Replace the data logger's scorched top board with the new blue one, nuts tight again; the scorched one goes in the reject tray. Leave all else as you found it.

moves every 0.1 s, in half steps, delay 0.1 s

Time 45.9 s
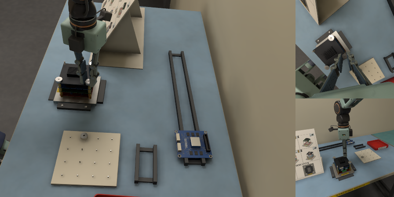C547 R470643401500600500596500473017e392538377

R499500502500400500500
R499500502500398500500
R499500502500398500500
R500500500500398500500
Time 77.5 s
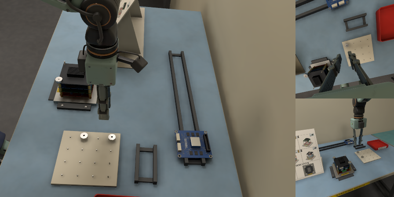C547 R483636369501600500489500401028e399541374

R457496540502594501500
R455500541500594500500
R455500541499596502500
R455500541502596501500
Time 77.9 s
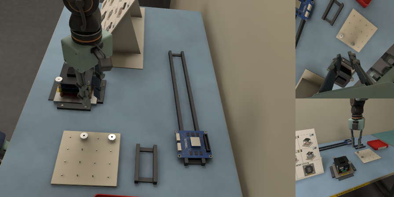C547 R474635378501600500427501432028e390538379

R457500540502592501500
R453500542500594500500
R455500541500594500500
R455500541502594501500
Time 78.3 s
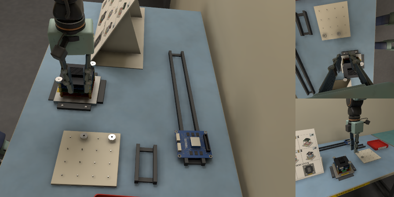C547 R464635387501600500400501498028e381535381

R455500541502596501500
R455500541500594500500
R458500538500588500500
R463500535502578501500
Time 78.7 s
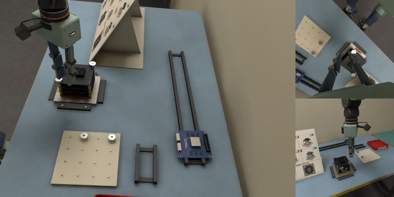C547 R454635396501600500423501564028e373534381

R474506523502554501500
R489510511502528501500
R498510503
R499506502
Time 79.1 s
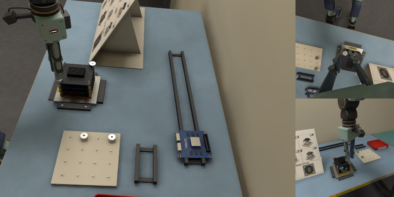C547 R448637401500600500456500590028e370533380

R499502502500500500500
hold
R500500500
hold
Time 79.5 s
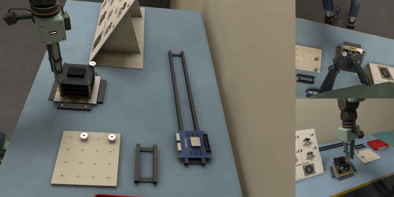C547 R448637402500600500457500590028e370533380

hold
R501514498
R501526498
R500526500
R498522499
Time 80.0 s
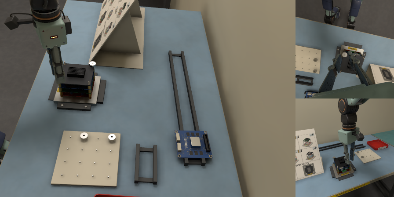C547 R448641402500600500457500590028e371533381

R500512500
hold
hold
R500500500500500500481
hold
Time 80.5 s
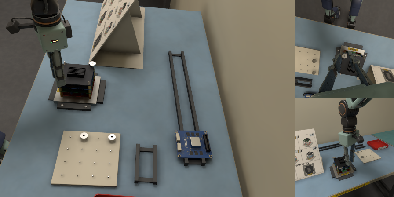C547 R448643402500600500457500590028e372534381

hold
hold
hold
hold
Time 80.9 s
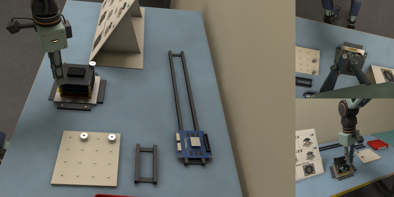C547 R448643402500600500457500590018e372534381

hold
hold
R500500500500470500500
R500500500500438500500
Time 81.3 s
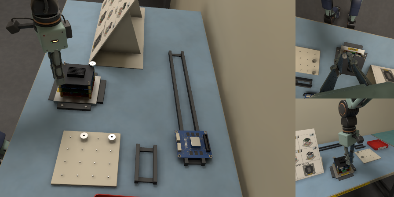C547 R448643402500600500457500590017e372534381

R500500500500416500500
R500500500500400500500
R500500500500392500500
R500500500500394500500
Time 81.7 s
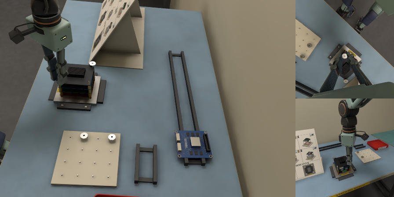C547 R448643402500600501413500550017e372534381

R500500500500394500500
R500500500498392499500
R500500500498394499500
R500500500500392500500
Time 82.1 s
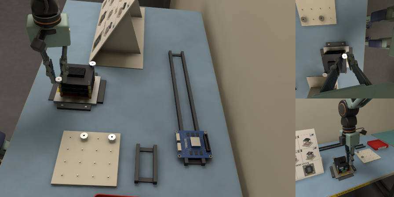C547 R448643402500600500404500471017e372534381

R500500500500394500500
R500500500500392500500
R500500500499392502500
R500500500499392502500
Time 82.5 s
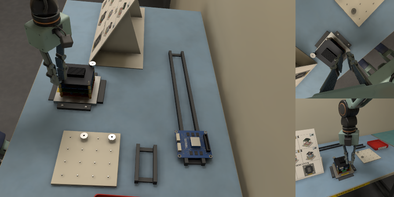C547 R448643402500600500455501411017e372533381

R500500500500392500500
R500500500500392500500
R502500501500394500500
R502500501500394500500
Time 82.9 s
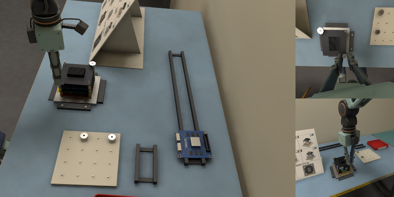C547 R448643402500600500535500406017e372534381

R502500501500394500500
R502500501500394500500
R502500501500394500500
R500500500500390500500
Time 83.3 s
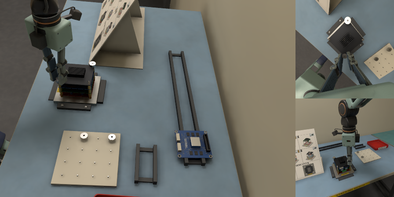C547 R448643401500600500592500460017e372534381

R500500500500392500500
R499500502500392500500
R499500502500394500500
R499500502500394500500
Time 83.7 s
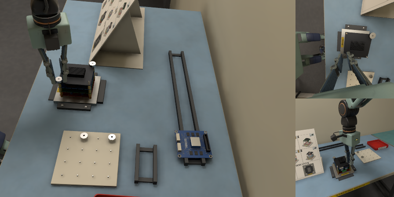C547 R448643401500600500591500541017e372534381

R499500502500392500500
R499500502500394500500
R499500502500408500500
R499500502500428500500
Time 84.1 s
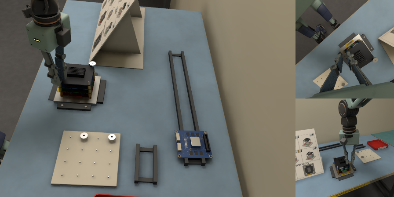C547 R448643402500600500533500594017e372534381

R500500500500458500500
hold
hold
hold
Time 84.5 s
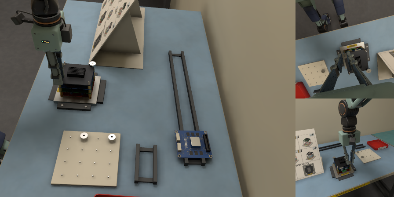C547 R448643402500600500500500600017e373534381

R499500502500530500511
R499500502500560500500
R500500500500584500500
R501500498500598500500
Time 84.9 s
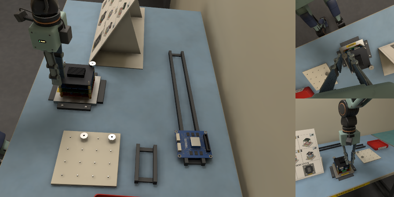C547 R448643402500600500522500598025e372534381

R500500500500602500500
R499500502500604500500
R500500500500606500500
R500500500500604500500
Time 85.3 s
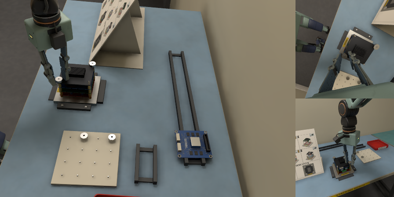C547 R448643402500600500584500555028e372533381

R500500500500604500500
R500500500500606500500
R500500500500606500500
R500500500500604500500
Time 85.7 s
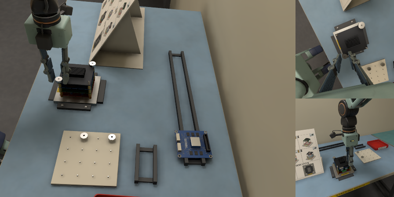C547 R448643402500600500598500478028e372533381

R500500500500606500500
R500500500500606500500
R500500500500604500500
R500500500500604500500
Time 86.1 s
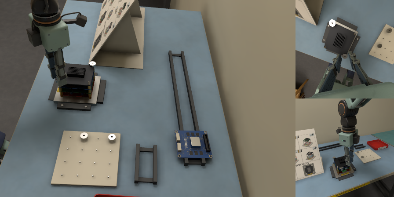C547 R448643402500600500552500415028e373534381

R500500500500606500500
R500500500501604498500
R501500498501606498500
R500500500500606500500
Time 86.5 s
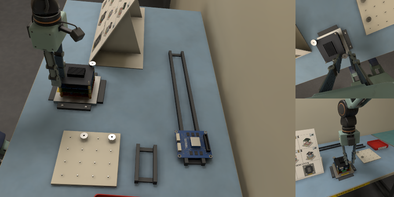C547 R448643402500600500476500403028e372534381

R500500500500604500500
R500500500500604500500
R500500500500604500500
R500500500500606500500
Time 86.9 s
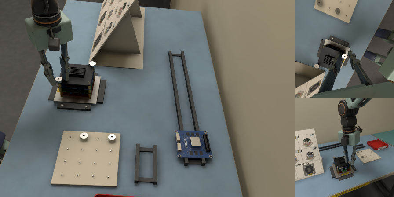C547 R448643402500600500413500450028e373534381

R500500500501606498500
R500500500501604498500
R500500500500604500500
R500500500500602500500
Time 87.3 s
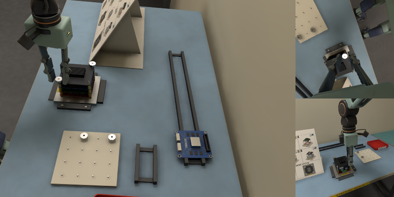C547 R448643402500600500404500528028e372534381

R500500500500590500500
R500500500500566500484
R500500500500510500500
R500500500500456500500
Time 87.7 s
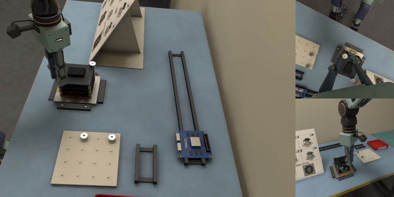C547 R448643402500600500441500581028e373534381

R499500502500420500500
R500500500500402500500
R500500500500396500500
R500500500500396500494
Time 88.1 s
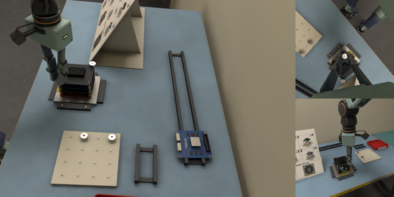C547 R448643402500600500409500541017e372534381

R500500500500396500500
R500498500500396500500
R500500500500396500500
R500500500500396500500
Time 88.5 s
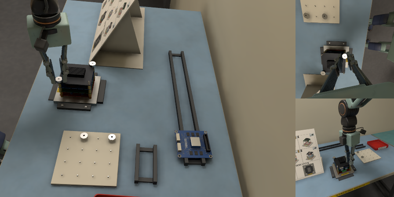C547 R448643402500600500407500463017e372534381

R500500500500392500500
R500498500500394500500
R500498500500396500500
R500500500500394500500
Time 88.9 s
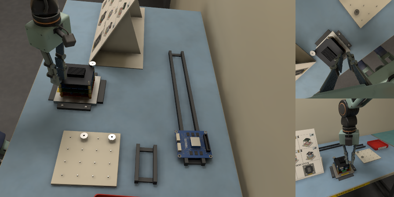C547 R448643402500600500462500408017e372533381

R500500500500394500500
R500500500500396500500
R500500500500396500500
R500500500500394500500
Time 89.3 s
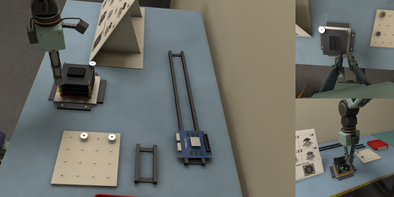C547 R448643402500600501539500408017e372533381

R500500500498396499500
R500500500498394499500
R500500500500396500500
R500498500500394500500
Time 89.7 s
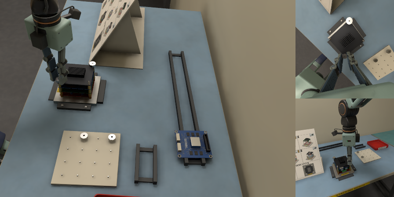C547 R448643402500600500589500455017e372533381

R500498500500394500500
R500500500500394500500
R500498500500396500500
R500498500500396500500
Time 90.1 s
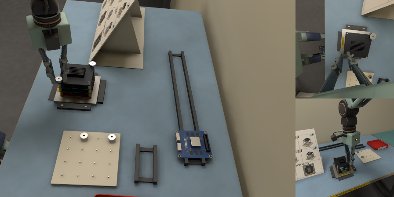C547 R448643402500600500590500543017e372534381

R500498500500396500500
R500500500500396500500
R500500500500412500500
R500500500500430500500
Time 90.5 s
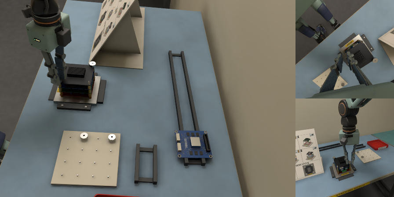C547 R448643402500600500533500595017e373534381

R500500500500458500500
hold
hold
R500500500500530500510
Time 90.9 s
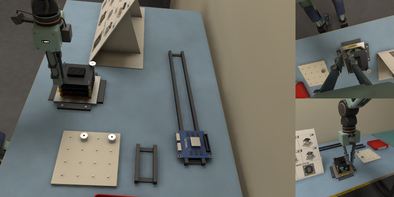C547 R448643402500600500500500600017e373534381

R500500500500560500500
R500500500500582500500
R500500500500598500500
R499500502500604500500
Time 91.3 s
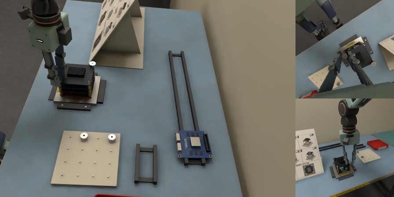C547 R448643402500600500538500592027e373534381

R499500502500606500500
R500500500500604500500
R500500500500604500500
R500500500500604500500
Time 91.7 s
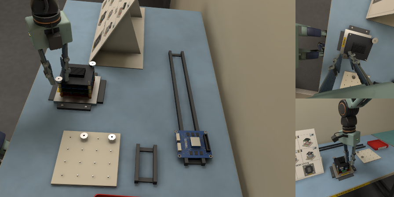C547 R448643402500600500593500537027e372534381

R500500500500604500500
R500500500500606500500
R500500500500604500500
R500500500500606500500
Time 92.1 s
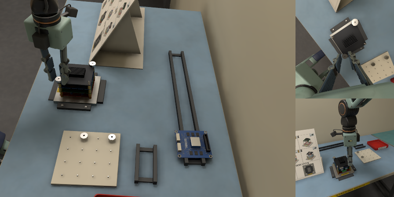C547 R448643402500600500592500460027e372533381

R500500500500606500500
R500500500500604500500
R500500500500606500500
R500500500500604500500
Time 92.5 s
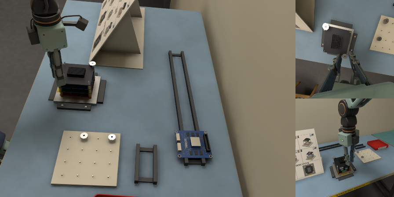C547 R448643402500600500534500406027e372533381

R500500500500604500500
R500500500500606500500
R500500500500606500500
R500500500501604498500
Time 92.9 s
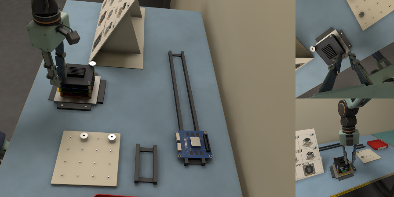C547 R448643402500600500456500410027e373534381

R500500500501604498500
R500498500500606500500
R500500500500606500500
R500500500500606500500
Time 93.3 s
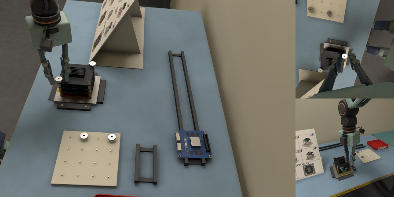C547 R448643402500600500405500468027e372534381

R500500500500606500500
R500500500500606500500
R500500500500602500500
R500500500500588500500
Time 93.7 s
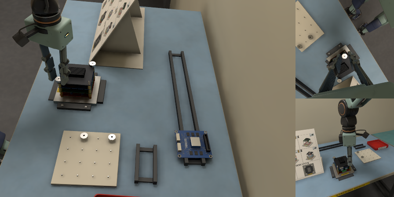C547 R448643402500600500412500547027e373534381

R500500500500564500485
R500500500500512500500
R500500500500456500500
R500500500500420500500
